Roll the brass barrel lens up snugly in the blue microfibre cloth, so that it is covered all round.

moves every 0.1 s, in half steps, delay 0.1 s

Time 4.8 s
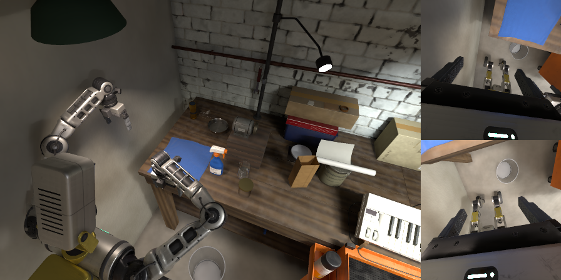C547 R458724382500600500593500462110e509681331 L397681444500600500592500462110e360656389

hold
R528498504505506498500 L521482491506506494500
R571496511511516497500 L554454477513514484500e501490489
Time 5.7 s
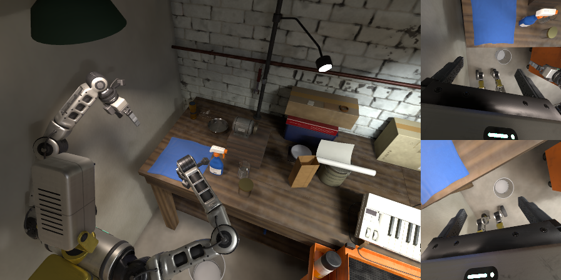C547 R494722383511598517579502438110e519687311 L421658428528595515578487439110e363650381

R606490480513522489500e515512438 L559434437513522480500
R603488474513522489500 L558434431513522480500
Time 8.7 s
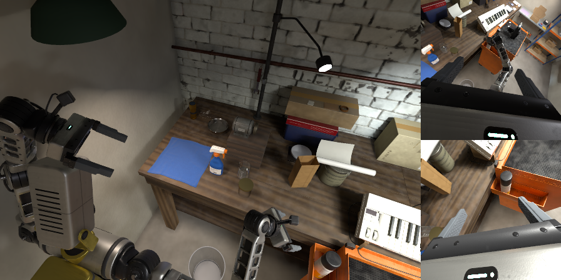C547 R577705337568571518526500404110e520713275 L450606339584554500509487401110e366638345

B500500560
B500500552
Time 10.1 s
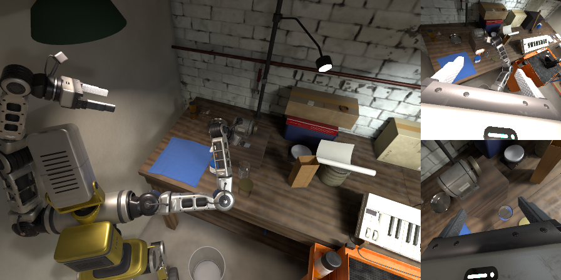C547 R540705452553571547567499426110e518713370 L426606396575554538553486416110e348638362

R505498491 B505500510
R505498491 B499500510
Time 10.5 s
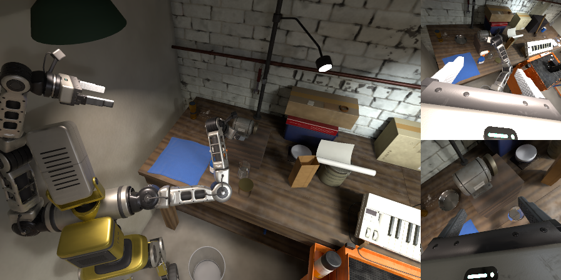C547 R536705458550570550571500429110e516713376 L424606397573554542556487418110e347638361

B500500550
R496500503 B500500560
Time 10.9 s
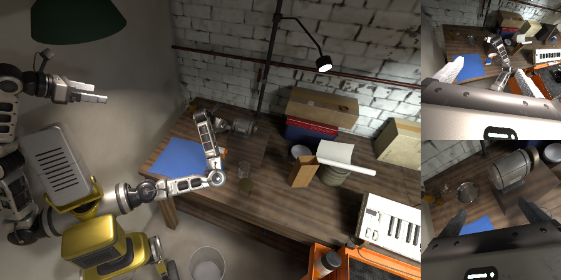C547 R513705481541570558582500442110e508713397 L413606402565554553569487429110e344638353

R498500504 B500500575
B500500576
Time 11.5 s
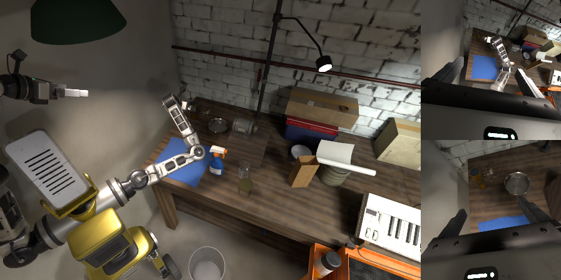C547 R461705513521571568596500471110e483713431 L392606406544554571588487455110e342638338

B500500544
R503500499 B500500532
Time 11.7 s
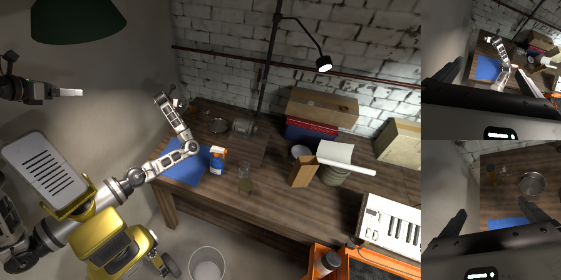C547 R449705517516570569598500478110e477713438 L387606406539554574591487461110e342638334

B500500518
R504500500
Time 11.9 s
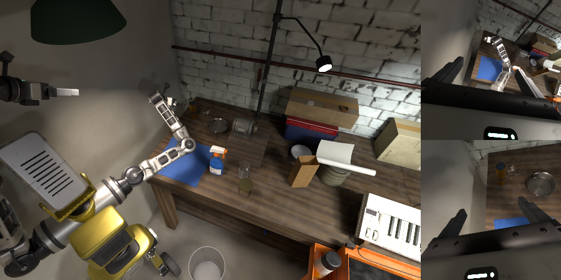C547 R443705519514570570598500481110e474713440 L385606405537554575592487464110e343638333

R505500498
R503500499
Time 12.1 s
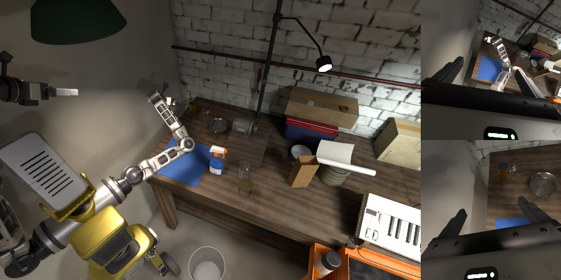C547 R444705519514570570598500481110e474713440 L385606405537554575592487464110e343638333

hold
L500500500
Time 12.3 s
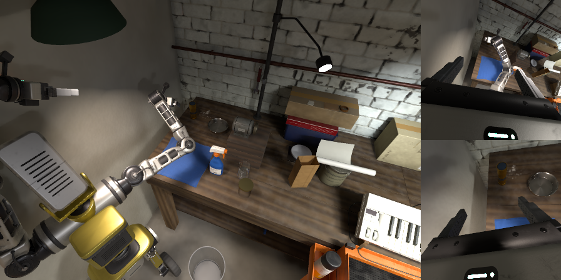C547 R444705518513570570598500481110e474713440 L385606405537554575592487464110e343638333

hold
hold
R500502500 L500502500
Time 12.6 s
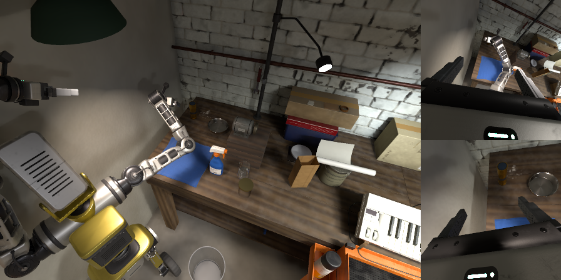C547 R444705519513570570598500481110e474713440 L385606405537554575592487464110e343638333

R500510500e500512500 L500510500e500510500
R500526500e500526500 L498524499e502526501
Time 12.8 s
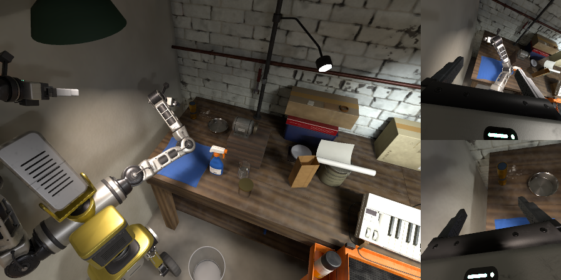C547 R444705519513570570598500481110e474714440 L385607405537554575592487464110e342638333

R500540500e500538500 L500540500e498538499
R500550500e502544496 L499550502e484542496
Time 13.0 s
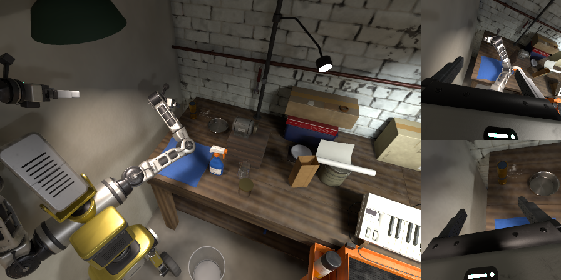C547 R444709519513570570598500481110e474718440 L385610405537554575592487464110e342642333

R500552500e505546496 L499552502e478542495
R500546500e501542498 L498546499e488542498
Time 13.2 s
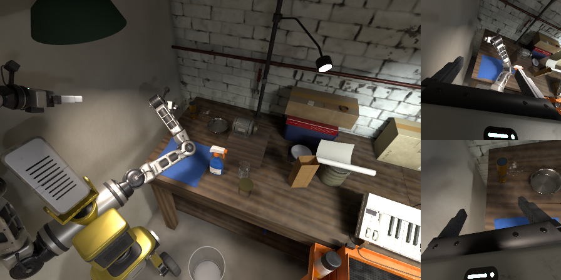C547 R444714519514571570598500481110e474723439 L385616406537554575592487464110e340647332

R500540500e500542500 L501542498e500542500
R500542500e500542500 L501542498e500542500
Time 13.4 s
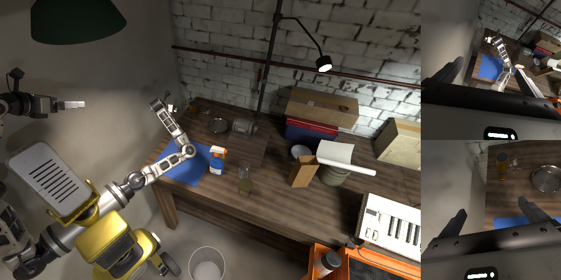C547 R444719519514570570598500481110e474727439 L385620405537554575592487464110e339651332

R500542500e500542500 L500542500e500542500
R500540500e499540502 L500540500e504542500
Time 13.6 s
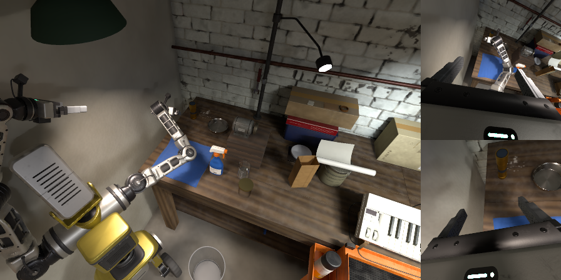C547 R444724519513570570598500481110e474732439 L385625405537554575592487464110e339656332

R500540500e499542502 L500542500e503542499
R500542500e500542500 L500544500e500542500
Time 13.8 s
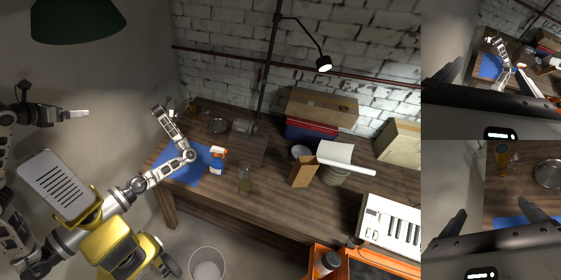C547 R444728519513570570598500481110e474736439 L385630405537554575592487464110e339660332

R500540500e500542500 L500540500e504542502
R500532500e496538503 L500532500e519542506
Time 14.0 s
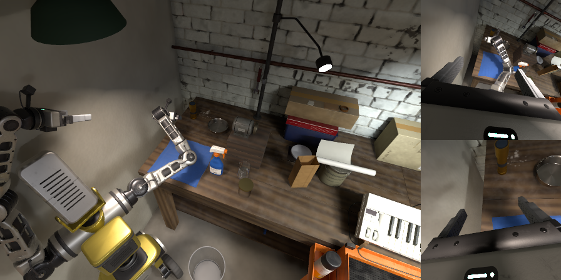C547 R444733519513570570598500481110e474741439 L385634405537554575592487464110e339665332

R500518500e495526504 L500518500e527532505
hold
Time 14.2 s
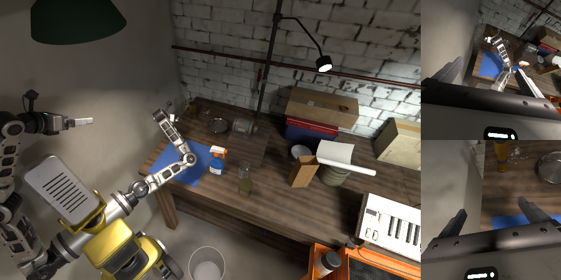C547 R444736519513570570598500481110e474744440 L385637405537554575592487464110e343669333

hold
R500500500
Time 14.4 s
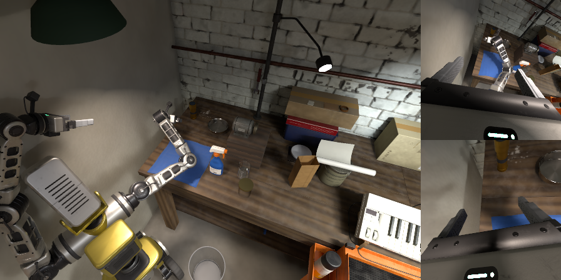C547 R444736519513570570598500481110e474744440 L385637405537554575592487464110e343669333

hold
hold
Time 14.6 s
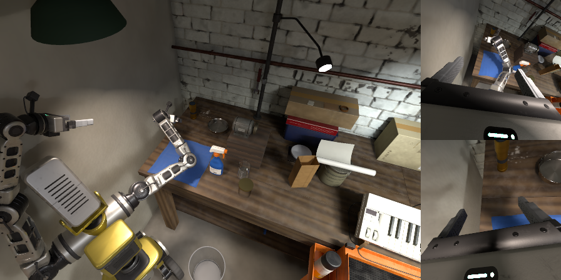C547 R444736519513570570598500481110e474744440 L385637405537554575592487464110e343669333

R521520536514498499500
R542538573530496498500
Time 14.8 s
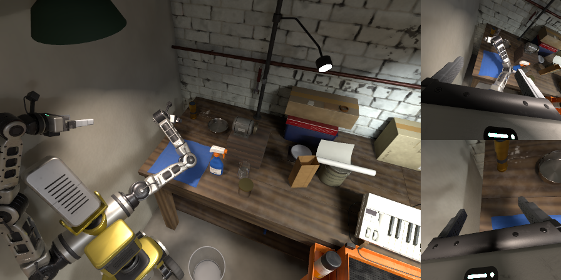C547 R445737521513568573598500482110e475745439 L385637405537554575592487464110e343669333

R557546588538496498500e524538463
R561542585539496496500
